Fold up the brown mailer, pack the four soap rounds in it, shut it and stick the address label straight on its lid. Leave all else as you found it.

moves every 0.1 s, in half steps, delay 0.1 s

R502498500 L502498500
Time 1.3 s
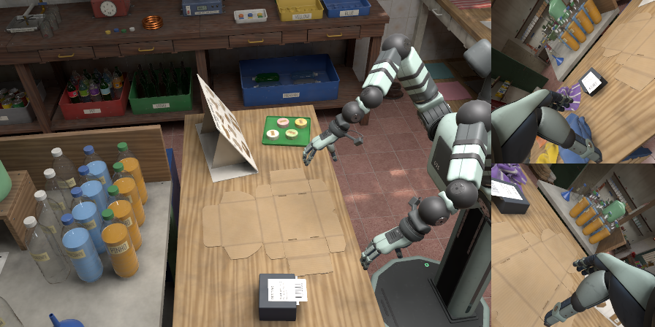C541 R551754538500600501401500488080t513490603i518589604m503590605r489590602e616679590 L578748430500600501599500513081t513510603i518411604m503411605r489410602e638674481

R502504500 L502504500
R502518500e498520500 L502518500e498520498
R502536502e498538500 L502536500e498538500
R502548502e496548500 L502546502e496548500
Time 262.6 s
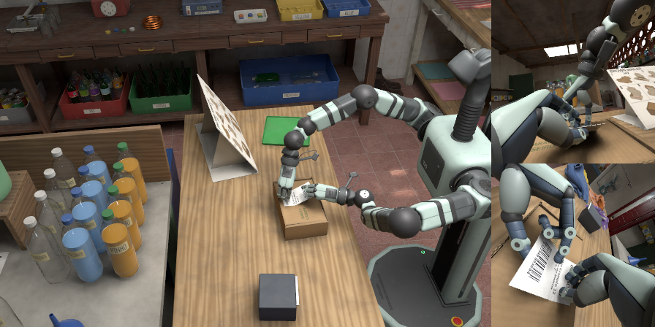C541 R524793539496599512470510405014t513526604i518552605m503553605r489553602e593722584 L540785536432547557571561535014t511481604i513446606m505463561r492466555e601748461

Ri500513502 L541506508i500497500e485502531
R504512504 L547504508500502498500t506506501e489514527
R502510504i500514502 L540506504498500498500t500498500e491536513
L538508506498502498500t498494500e504590480
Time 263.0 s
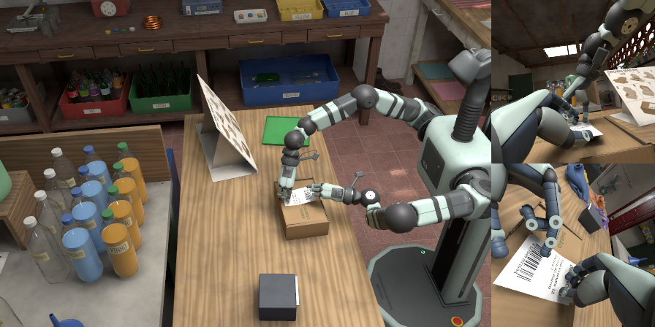C541 R524793539496599512470510405014t513526604i518553606m503553605r489553602e593722584 L547786537433547558572560534022t515488605i513443606m505463562r492466555e599748466

R500514500 L529502495492504497500t497493500e524596438
L516490475480506498500t498495500e540524419
R502512500 L513484471472512497500t499496500e546444416
Ri500512502 L511484473470512495500e549406428
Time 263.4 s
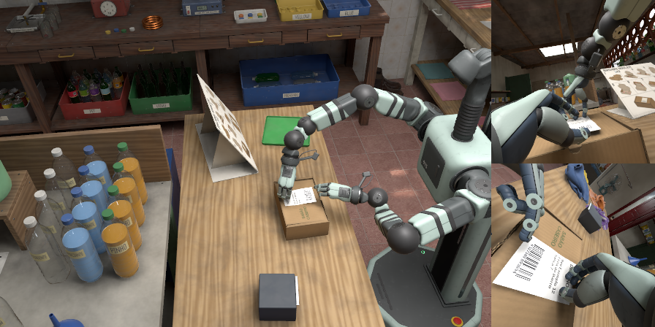C541 R524793539496599512470510405014t513526604i518553605m503553605r489553602e593722584 L552786536435552555574561528016t513481605i513443606m505463562r492466555e603761456

L509490471470512495500e549402444
L507490469468512495500e550400462
L505492466467514493500t500499500i500501500e549408474
L498494462465514491500t500498500
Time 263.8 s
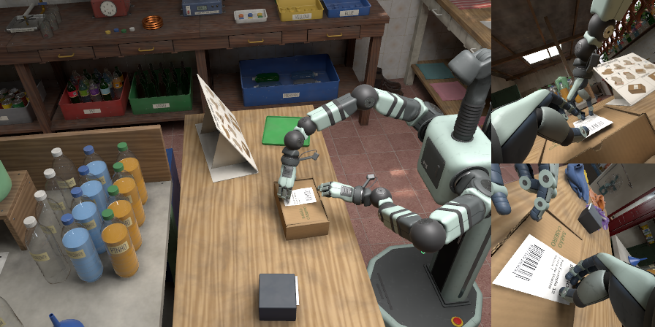C541 R524793539496599512470510405014t513526604i518553605m503553605r489553602e593722584 L554783530442565548577563507014t513479605i513443606m505463562r492466555e612741444

L490500461463514490500t500499500i500502500
L479506462463514490500t500499500
L471510463463514490500t500495499i500506499
L469516465465514493500t500499500i500502500
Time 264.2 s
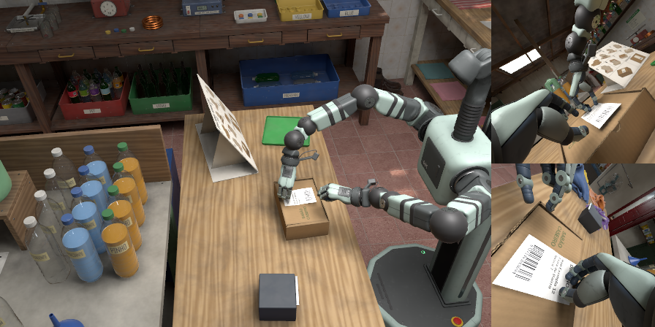C541 R524793539496599512470510405014t513526604i518553605m503553605r489553602e593722584 L553783521451580535580557484012t513478605i513444606m505463562r492466555e621728441

L471520469468512495500t500497500i500503500
L480532478478508496500t500498500i500502500
Ri500513502 L489542491488504497500t499500500i500501500
L496534498t500498500
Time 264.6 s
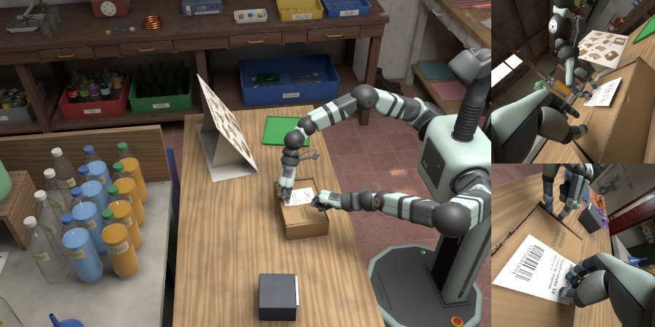C541 R524793539496599512470510405014t513526604i518553605m503553605r489553602e593722584 L547788514457588521581548465007t513475604i513448605m505463562r492466555e621725442

Lt500496499i500504499
Lt501492498i501508497m500500498r500500498
Lt500500501i500499500m500501500r500500501
Ri501513502 Lt500502501r500500501
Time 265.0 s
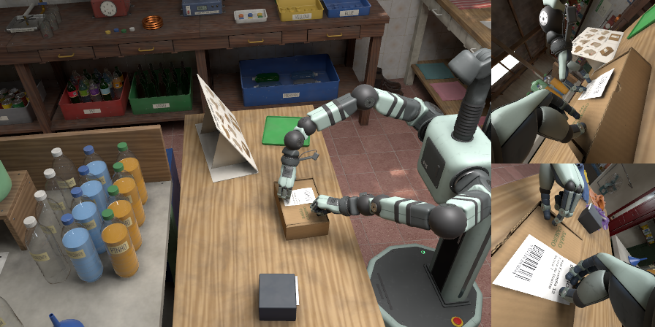C541 R524793539496599512470510405014t513526604i517553605m503553605r489553602e593722584 L547792514458589519581546464001t513471604i514452604m505463562r492466555e620727443

Lm500500501r500500501
hold
L498500500
hold
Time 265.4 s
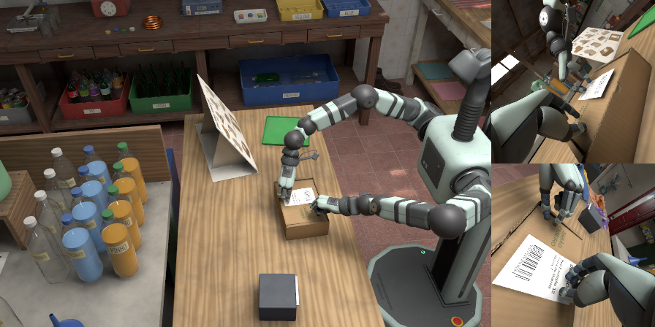C541 R524793539496599512470510405015t513526604i518553605m503553605r489553602e593722584 L547792514458589519581547464004t513472604i513448605m505463562r492466556e620727443

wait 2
L500502500
L500506502
L500510500t500501500
L500512500
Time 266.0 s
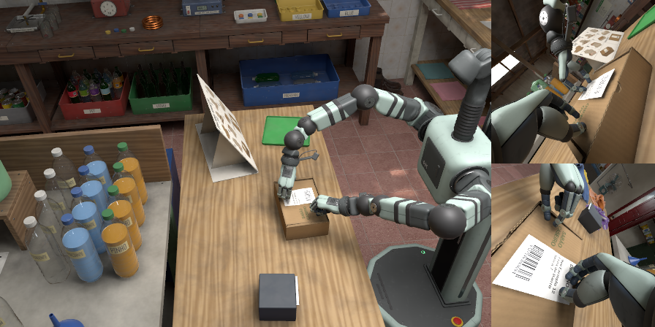C541 R524793539496599512470510405015t513526604i518553605m503553605r489553602e593722584 L547792514457588519581547464003t513472604i513448605m505463562r492466556e619727443

L498512500t500503500
L498512500t500504501
L498512500
Lt499506502
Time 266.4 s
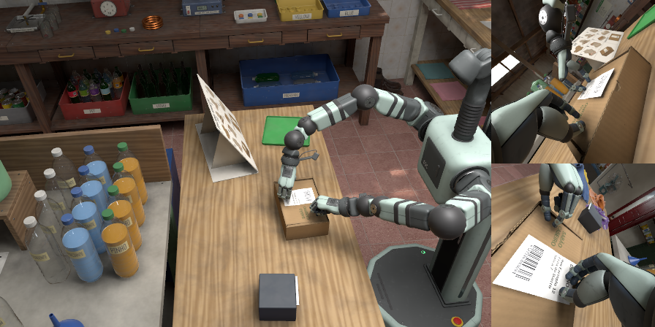C541 R524793539496599512470510405015t513526604i518553605m503553605r489553602e593722584 L547793514457588519581547464001t513469603i513448605m505463562r492466556e619728443

Lt499508502
Lt499509503
Lt499510503
R506512499 Lt499511503
R521512492 L500514500
R534512485i501512502 Lt499512502
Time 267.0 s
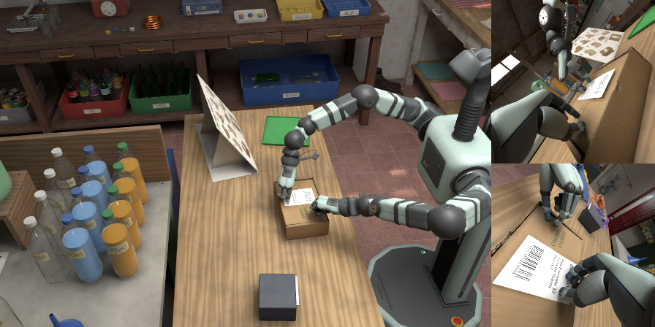C541 R524793539496599512470510405015t513526604i517554605m503553605r489553602e593722584 L546793514457588520581547464001t513469604i513448605m505463562r492466556e619728443

R540512484i501510502
R541512490502498496500 Lt499513502
R545512496i501507501 L500514500t498514503
R546514502i502504500 Lt498514503
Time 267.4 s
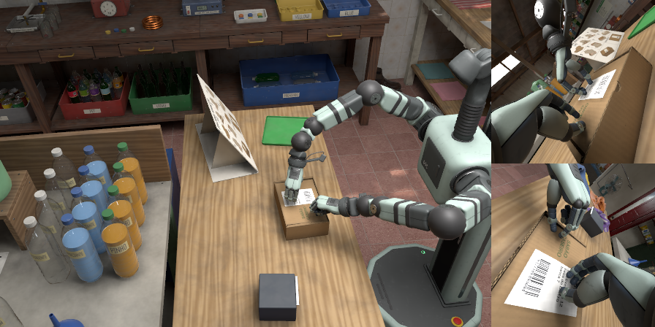C541 R530792536496599512470510405017t513526604i517559607m503553605r489553602e597716582 L546793514457588520580547464001t513470603i513448605m505463562r492466556e619728443

R546512506i502502500 Lt498515503
R545510508i502499500
R543510508i501497500 Lt498516502
R539510512i501496500
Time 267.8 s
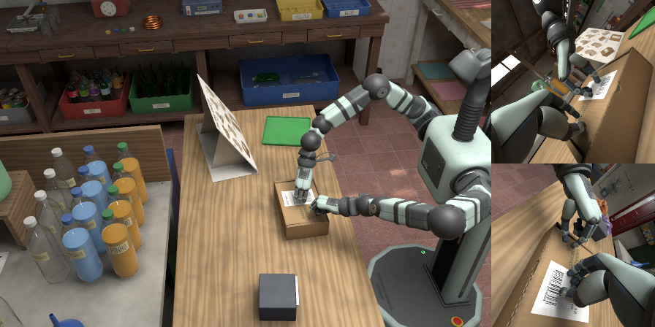C541 R539793536496599512470510405019t513526604i518561606m503553605r489553602e602710582 L546792514457588520580547464002t513470604i513448605m505463562r492466556e619728443

R533510517i501495500
R522510526i500495500 L502514500t497517502
R511510535i500495499
R500510538i500495499
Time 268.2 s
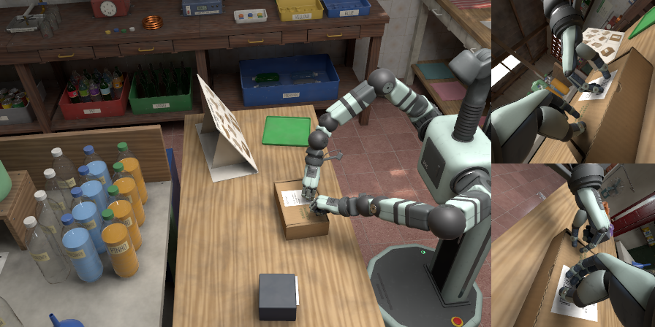C541 R545793539496599512471510405017t513526604i519557607m503553605r489553602e606706582 L546792514457588520580547464003t513471604i513448605m505463562r492466556e619727443

R491510535 Lt497518502
R481508526i499497499 L502516498
R470508515
R463510505i499500500 Lt497518502
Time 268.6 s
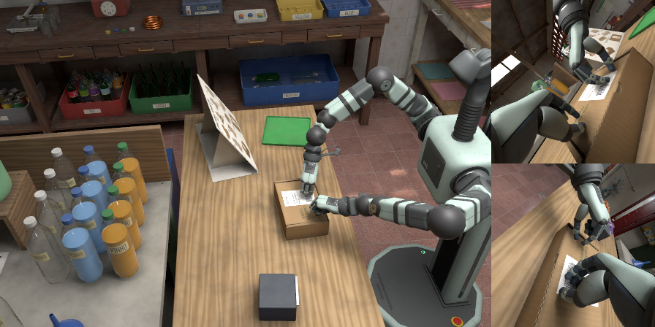C541 R543793545497599512471511405014t513526604i519551605m503553605r489553602e605706586 L546792514457588520580548464003t513472604i513448605m505463562r492466556e619727443

R462508498
R460510498500500500500i500505502m500501501 Lt497519502
R460510498i500506502
R460510498i500508503m500503502
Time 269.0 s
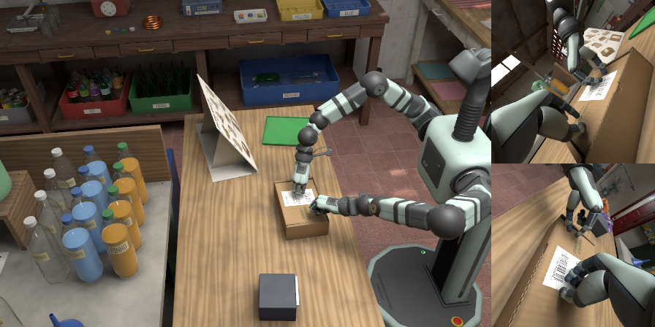C541 R536794544497599512471511405010t513526604i518547603m504551604r489553602e600712586 L546792514457588520580548464003t513472604i513448605m505463562r492466556e619728443

R458512498i500510503 L502516498t498520502
R464512499i500511503m500504502
Ri500513503m499505502
Ri500514503m499505503 Lt498520502
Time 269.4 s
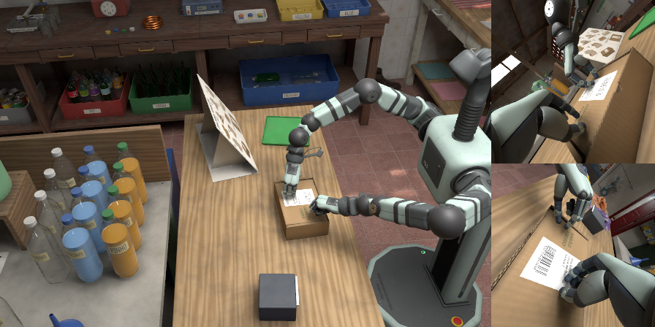C541 R528793543497599512471510405010t513526604i517547604m504551604r489553602e595718586 L546792514457588520580548464004t512472604i513448605m505463562r492466556e619728443

R498514504i500515503m499506503 Lt498521502
Ri500515503
R498500504t500499500i500516503m500507503r500501500 L502502496t498522502
R499466508i500516503 L503466492496502498500
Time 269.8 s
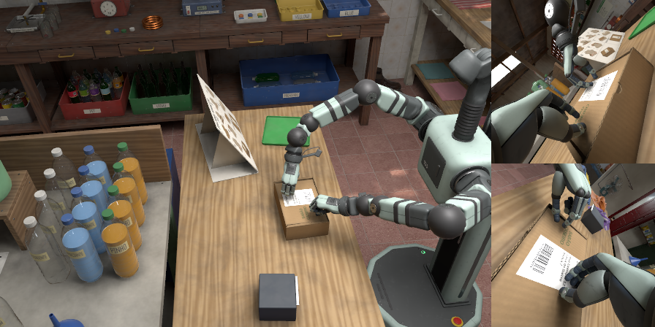C541 R527793543497599512471510405012t513526604i517550604m503552605r489553602e595719586 L546792514457588520580548464004t512472604i513448605m505463562r492466556e619728443

R503442514498502502500t500497501i500516502m500508502r500503500 L503442486496504498500t498523500i499497500
R513444531493504505500i500500499m500501499 L508446479496508498500t500504499
R520462546491506505500t500497500i500493499m500499498r500503500 L511466469494510495500t502488499i500497500
R517476552489506505500t500496500i500493499m500500498r500504500 L508480463492512495500t502487499i500495500
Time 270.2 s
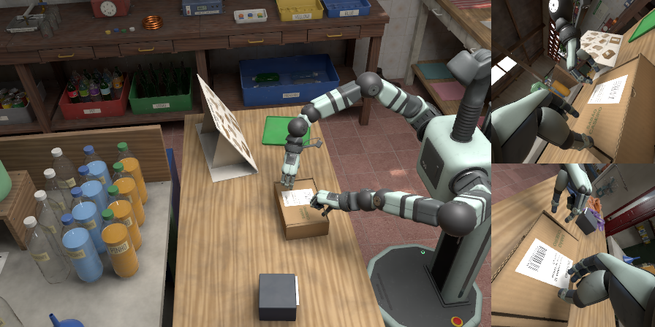C541 R528784548495599509469507405026t513523605i517564606m503559607r489556602e598713590 L547783510460590519580544459025t511492605i513446605m505463562r492466556e625722441

R511482551489506505500t500498500i500496499m500500499r500502500 L504484460492512495500t501494499
R511484551489506505500t500495500i500502500m500504500r500504500 L504486460492512495500t501499499i500494500
R515484550489506505500t500498500i500501500m500501500r500502500 L506484462494512495500i500497500
R515482552487506505500t500495500i500504500m500504500r500505500 L508482463494512495500t500503500i500495500
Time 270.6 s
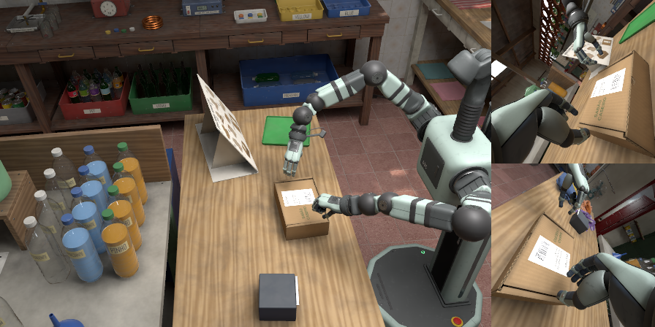C541 R530780558492600502465499406028t512519605i517560606m503560605r489560602e603707598 L548780502465592518577539450018t513482604i513441605m505463562r492466556e632722436

R515482552487506505500t500499500i500501500m500501500r500501500 L508482463492512495500t500502500
R515484554489506505500t500496500i500504500m500504500r500504500 L507484465492512495500t500505500i500494500
R513484551489506505500t500499500i500501500m500501500r500501500 L505486464492512495500t500502500i500498500e515506489
R513484549489506505500t500496500i500504500m500504500r500504500 L506486462492512495500t500505500i500496500
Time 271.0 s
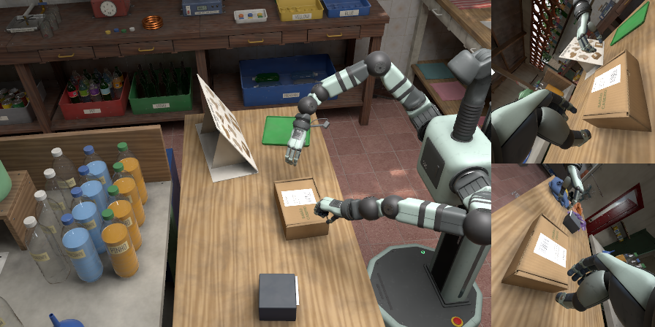C541 R533777569488599494461489409034t512516605i517563606m503563605r489564602e608703607 L549777494469594516573534441024t513486604i513435605m505463562r492466556e637722433

R513484551489506505500t500499500i500501500m500501500r500501500 L508484461492512495500t500502500i500498500
R515482552489506505500t500496500i500504500m500504500r500504500 L508482463494512495500t500505500i500495500
R515482552489506505500t500499500i500501500m500501500r500501500 L508484463494512495500t500502500i500498500
R515484552489506505500t500496500i500504500m500504500r500504500 L506484462492512495500t500505500i500496500
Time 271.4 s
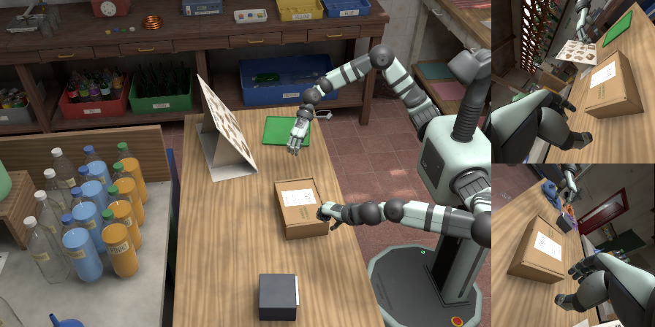C541 R536773579483598486457480412040t512513605i517566606m503566606r489567602e613701617 L550773485474595515569529433030t512490604i513431605m505463562r492466556e641722431

R512486541491504505500t501493500i500506500m500506500r500506500 L505486468492510495500t500507500i500494500
R508492523t501491500i500509500m500509500r500509500 L503492484i500494500
hold
hold
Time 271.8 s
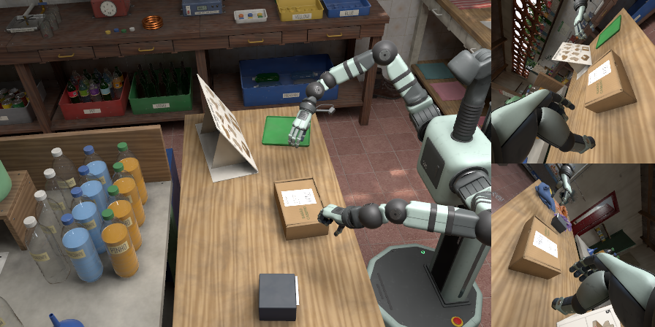C541 R538771586480596482456475414055t513506605i517573606m503573606r489574602e617701623 L551771480477597513565525428039t512496604i513425605m505463562r492466556e642721431

L502500500
hold
hold
L504498500
hold
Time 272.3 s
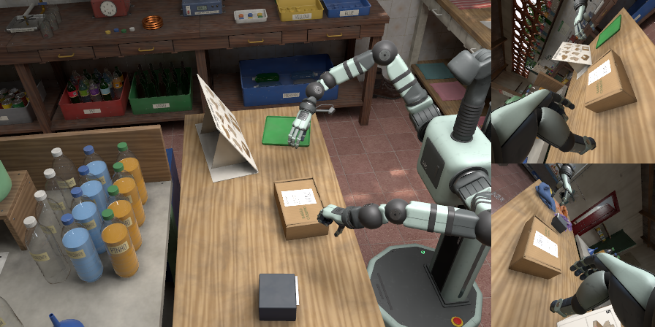C541 R537771586480596482456475414059t513504605i517576606m503576606r489576602e617701623 L551771480477597513565525429040t512497604i513425605m505463562r492466556e642721431

L504500500
hold
hold
hold
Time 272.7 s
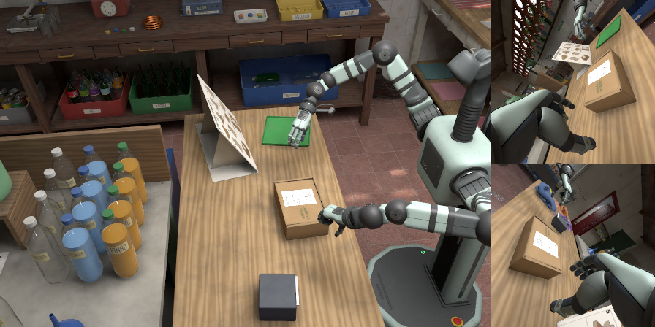C541 R537771586480596482456475414059t513503605i517576606m503576606r489576602e617701623 L552772480477597513565525429040t512497604i513425605m505463562r492466556e642721431

hold
hold
hold
hold
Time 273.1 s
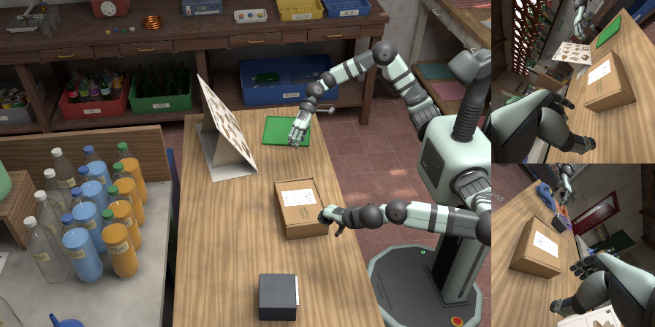C541 R537771586481596482456475414059t513503605i517576606m503576606r489576602e617701623 L552772480477597513565525429040t512497604i513425605m505463562r492466556e642721431

done
